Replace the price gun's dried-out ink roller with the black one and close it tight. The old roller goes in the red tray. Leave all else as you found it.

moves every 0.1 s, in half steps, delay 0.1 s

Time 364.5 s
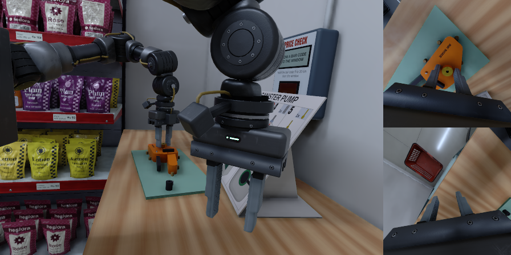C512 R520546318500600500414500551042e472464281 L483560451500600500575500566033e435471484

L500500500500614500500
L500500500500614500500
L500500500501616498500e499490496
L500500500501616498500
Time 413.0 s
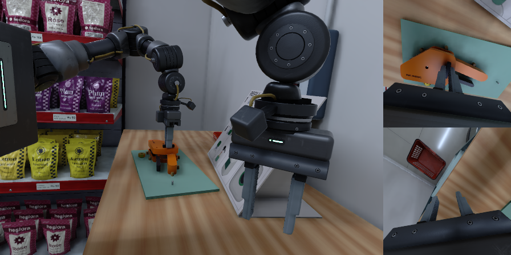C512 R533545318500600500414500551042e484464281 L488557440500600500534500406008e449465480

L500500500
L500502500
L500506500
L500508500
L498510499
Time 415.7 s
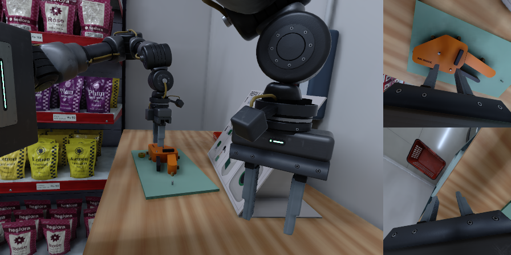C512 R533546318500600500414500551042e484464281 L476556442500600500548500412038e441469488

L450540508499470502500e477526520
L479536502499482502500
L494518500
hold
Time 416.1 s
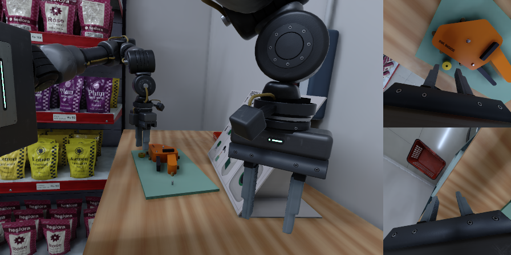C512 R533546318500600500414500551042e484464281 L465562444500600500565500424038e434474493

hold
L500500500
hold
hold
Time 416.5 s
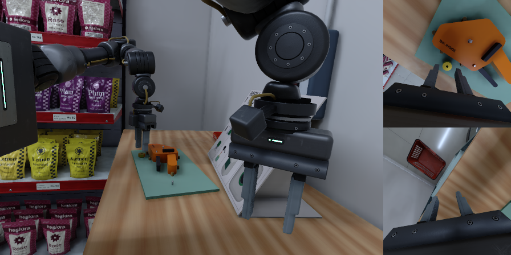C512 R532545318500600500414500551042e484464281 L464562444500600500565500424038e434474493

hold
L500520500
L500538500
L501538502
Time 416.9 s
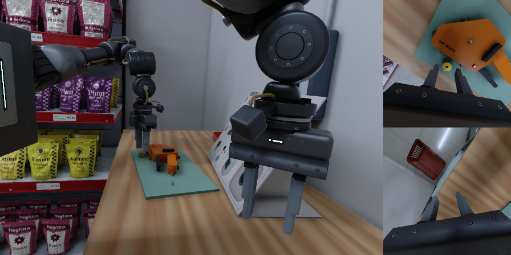C512 R532545318500600500414500551042e484464281 L464563444500600500565500424038e435474493

L502522501
L500508500
hold
hold
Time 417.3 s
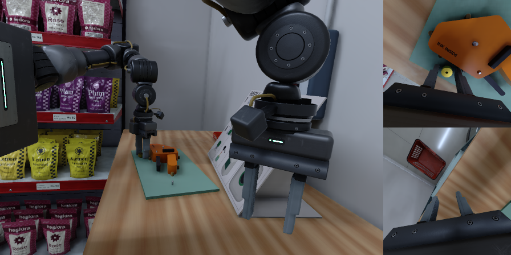C512 R533546318500600500414500551042e484464281 L465569444500600500565500424038e436477493

L500500500500500500482
hold
hold
hold
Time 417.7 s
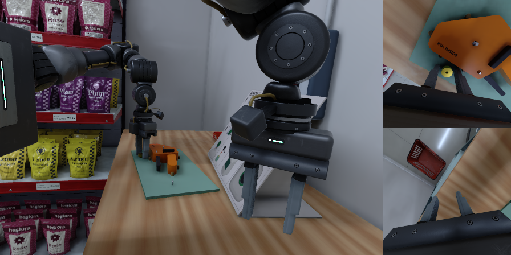C512 R533546318500600500414500551042e484464281 L465569444500600500565500424030e436477493

hold
hold
L500464500500500500496
L500434500500496500500
L501434498500472500500
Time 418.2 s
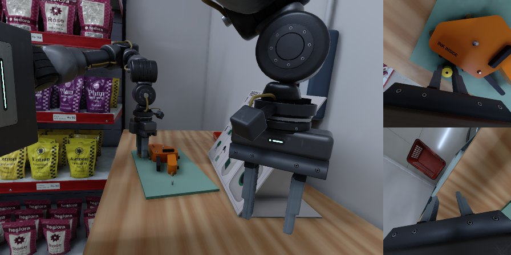C512 R533546318500600500414500551042e484464281 L465565444500600500565500424023e434475493

L498460499502444501500e490472497
L508476502502420501500e500478492
L517482505500404500500e500484494
L523488507500396500500e503492497
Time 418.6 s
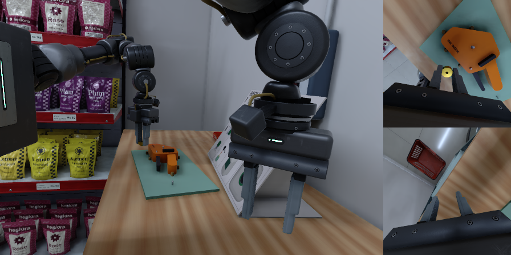C512 R533545318500600500414500551042e484464281 L466557445500600500590500456023e433470492

L526494510500396500500e505496497
L528496510500396500500e510498495
L528498510500394500500e510498495
L528500510500394500500e511498493
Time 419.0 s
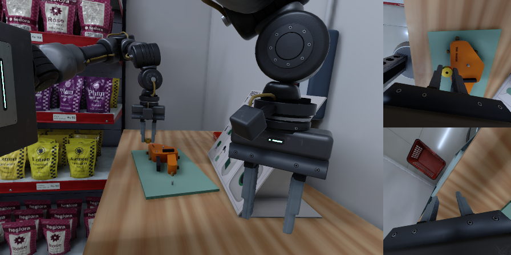C512 R532545318500600500414500551042e484464281 L470555446500600500599500517023e434470492

L528500510500394500500e511498493
L530500511500394500500
L530500511501394498500
L528500510501396498500
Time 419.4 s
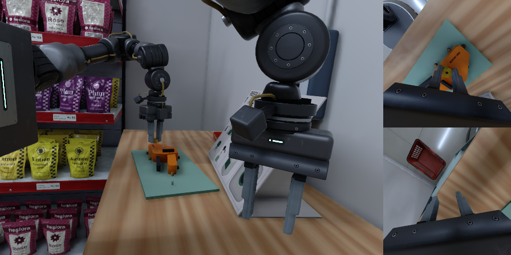C512 R533545318500600500414500551042e484464281 L476555448499600500562500579023e436470491

L527502508500398500500e513498491
L525504507500406500500
L519506506500420500500
L510506503500440500500
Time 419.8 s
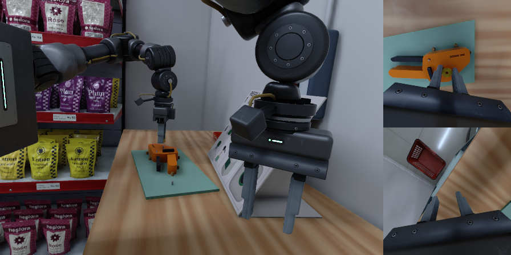C512 R533546318500600500414500551042e484464281 L481556450500600500498500600023e439470489

L504506501500458500500
L500504500500478500500
L500504500
hold
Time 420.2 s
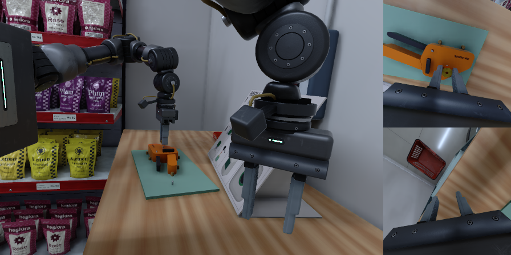C512 R533545318500600500414500551042e484464281 L483557451500600500467500594023e440471489

hold
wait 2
L498500499
L496504499
L496506499
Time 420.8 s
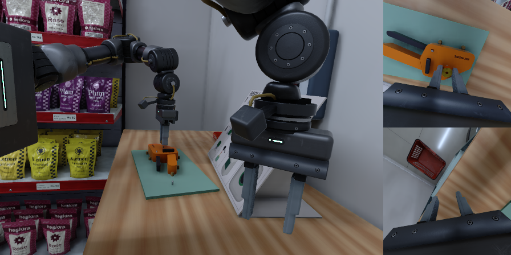C512 R533545318500600500414500551042e484464281 L483558451500600500466500594023e440472489

L498508499
L500510500
L500510500
hold
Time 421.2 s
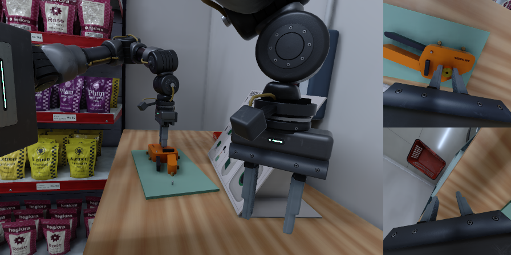C512 R533545318500600500414500551042e484464281 L482559451499600500466500594023e440472489

hold
hold
L500500500500544500500e501492498
L500500500500586500500
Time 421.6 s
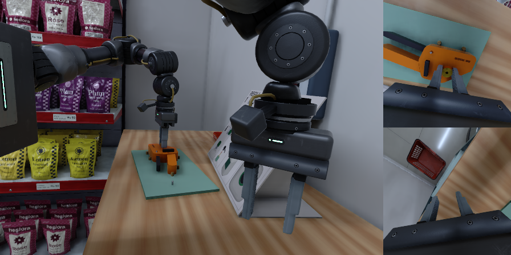C512 R533545318500600500414500551042e484464281 L482560451500600500468500595023e440472489

L500500500500612500500
L500500500500614500500e501496498
L500500500500616500500
L500500500500616500500
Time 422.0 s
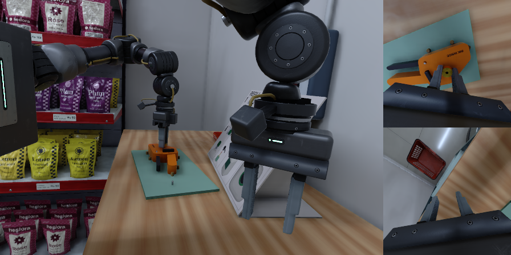C512 R533546318500600500414500551042e484464281 L482560451500600500540500592023e440471489

L500500500500616500500e501498498
L500500500500614500500
L500500500500614500500e501492496
L500500500500614500500
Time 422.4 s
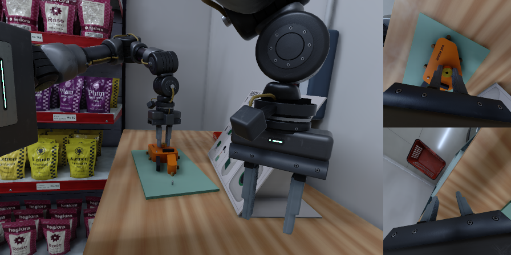C512 R533546318500600500414500551042e484464281 L483560451500600500593500536023e440471489

L502500499500616500500
L502500499500616500500e501494496
L502500499500616500500
L501500498500616500500
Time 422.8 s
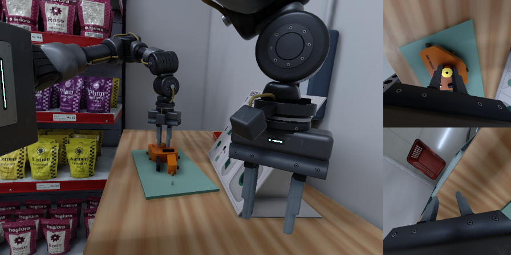C512 R532545318500600500414500551042e484464281 L483560451500600500595500469023e440470489

L501500498499614502500e501494498
L501500498499616502500
L501500498500616500500
L501500498500616500500e501494498
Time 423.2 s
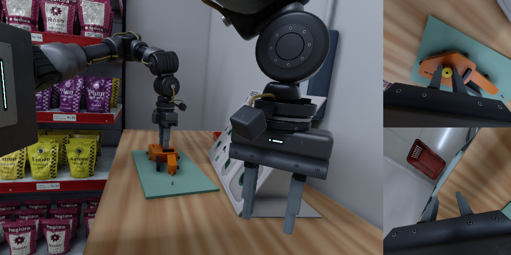C512 R533545318500600500414500551042e484464281 L483560451500600500545500411023e440469488

L501500498500616500500e501506502
L499500498500614500500
L498500499500616500500
L498500499500616500500
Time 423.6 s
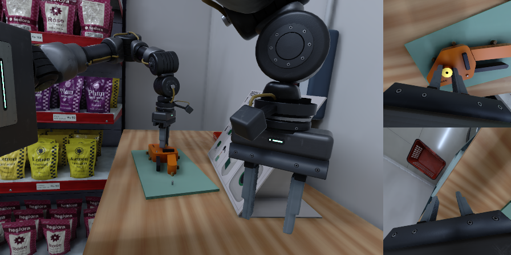C512 R533545318500600500414500551042e484464281 L483560450500600500468500405023e441470488

L498500499500616500500
L498500499500616500500e499492498
L498500499500616500500
L498500499500616500500
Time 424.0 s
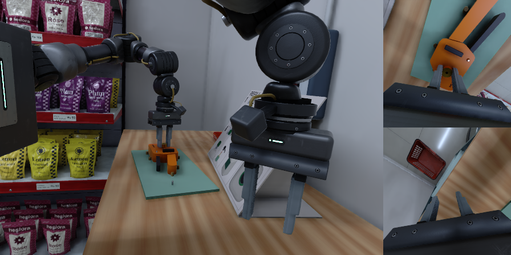C512 R533546318500600500414500551042e484464281 L483560450500600500406500465023e440469488

L498500499499616502500
L498500499499614502500e501492496
L498500499500614500500
L498500501500608500510
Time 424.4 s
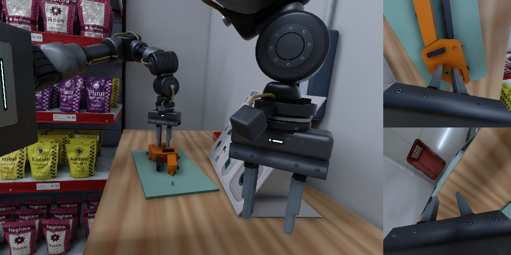C512 R533545318500600500414500551042e484464281 L483560450500600500405500532023e440469488

L499500502500572500500
L501498502500524500500
L502498501500460500500
L500498500500414500500e501496498
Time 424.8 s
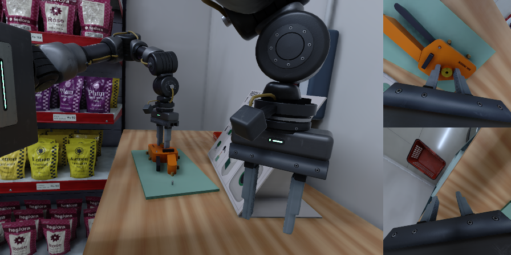C512 R533545318500600500414500551042e484464281 L483560451500600500432500574033e440469488

L500500500500390500500
L500500500500386500500
L500500500500384500500
L500500500500384500500e502502499
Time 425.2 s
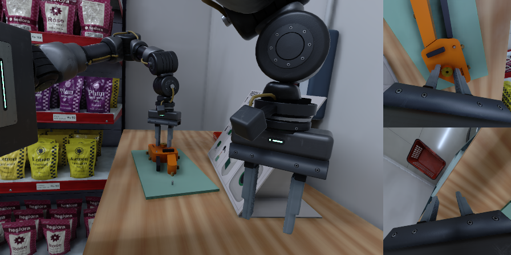C512 R533545318500600500414500551042e484464281 L483560451500600500400500507033e440470488

L500500500500384500500
L498500499500384500500
L498500499500386500500
L500500500500384500500e500500500
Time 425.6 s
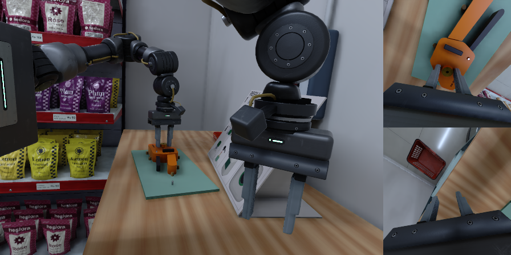C512 R533546318500600500414500551042e484464281 L483560451500600500418500442033e440470489

L500498500500384500500
L501498498500384500500
L499500498500384500500
L500500500500384500500e502502499
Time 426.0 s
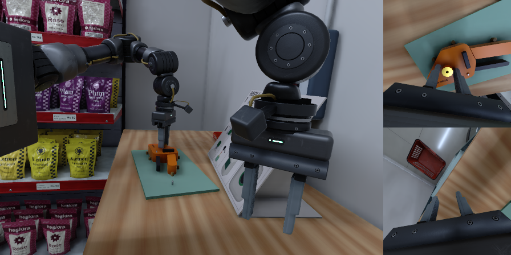C512 R533546318500600500414500551042e484464281 L483560451500600500484500401033e440471489

L500500500500386500500
L500500500500384500500
L500500500500384500500e500502500
L500500500502384501500
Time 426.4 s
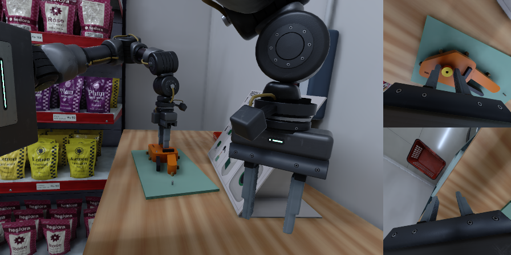C512 R533545318500600500414500551042e484464281 L483560451500600500558500419033e440472489

L500498500502384501500
L498500499500386500500
L500500500500386500500e497500503
L500500500500384500500
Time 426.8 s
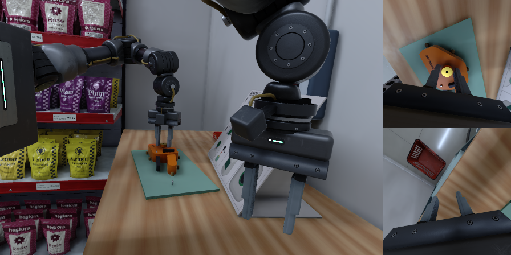C512 R533546318500600500414500551042e484464281 L483560451500600500599500484033e440473489

L500500500500384500500
L501500498500384500500
L498500499500384500500e500502500
L500498500500384500500
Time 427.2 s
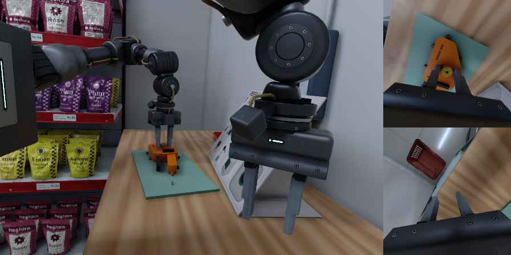C512 R533545318500600500414500551042e484464281 L483560451500600500581500559033e440474490

L500498500500384500500
L500500500500384500500e500500500
L500500500500384500500
L500500500500392500488
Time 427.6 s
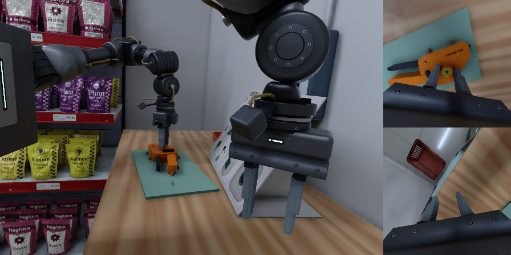C512 R533545318500600500414500551042e484464281 L483560451500600500515500599033e440474490

L498500499500428500500
L498500499500468500500
L500500500500492500500
hold
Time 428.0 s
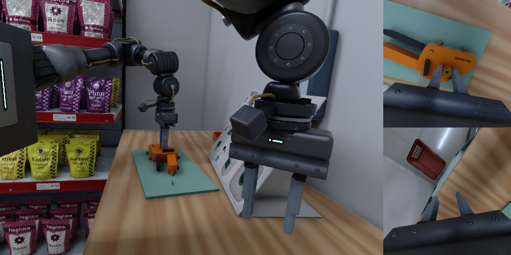C512 R533545318500600500414500551042e484464281 L483560451500600500463500593024e440475490

hold
L500500500500500500496
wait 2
L500500500500544500500
L500500500500588500500e501494498
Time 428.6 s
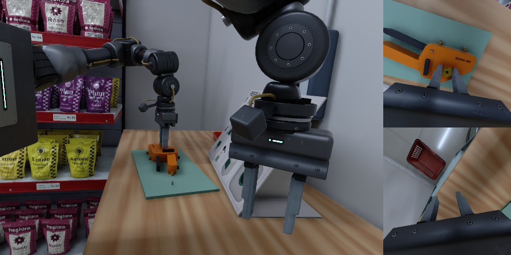C512 R533545318500600500414500551042e484464281 L483560451500600500464500593024e440475490

L500500500500614500500
L500500500500616500500
L500500500500616500500e501494498
L500500500500616500500
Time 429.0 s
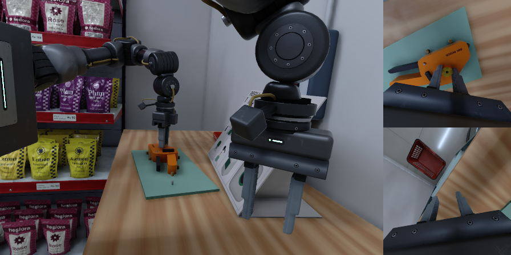C512 R533545318500600500414500551042e484464281 L483560451500600500538500593024e440474490

L500500500500616500500
L500500500500616500500e498496499
L500500500500616500500
L500500500500616500500
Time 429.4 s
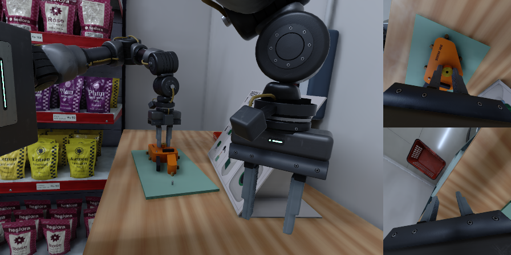C512 R533546318500600500414500551042e484464281 L483560451500600500592500538024e440473490

L500500500500616500500e501494498
L500500500500616500500
L500500500500616500500
L500500500499616502500e501496498
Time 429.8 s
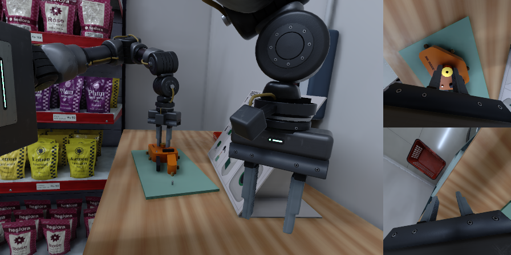C512 R533545318500600500414500551042e484464281 L483560451500600500588500452024e440472489

L500500500500616500500
L500500500500616500500
L501500498500616500500e501494498
L501500498500616500500
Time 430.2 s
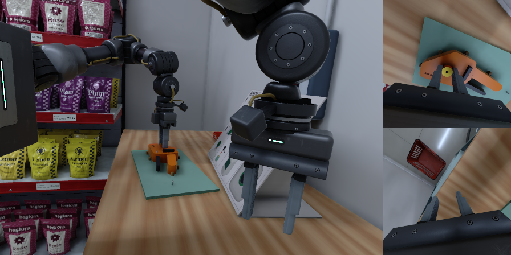C512 R533545318500600500414500551042e484464281 L483560451500600500537500407024e440472489

L501500498500616500500
L498500499500616500500e501494496
L498500499500616500500
L498500499500616500500
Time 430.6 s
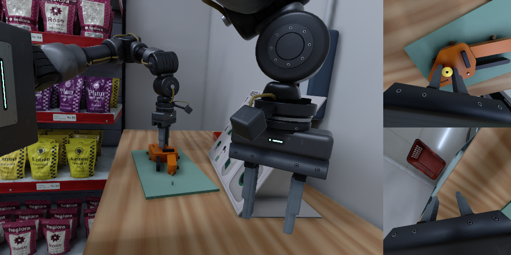C512 R533545318500600500414500551042e484464281 L483560451500600500451500413024e440470489

L500500500500616500500e501494496
L500500500500616500500
L500500500500614500500
L500500500500616500500
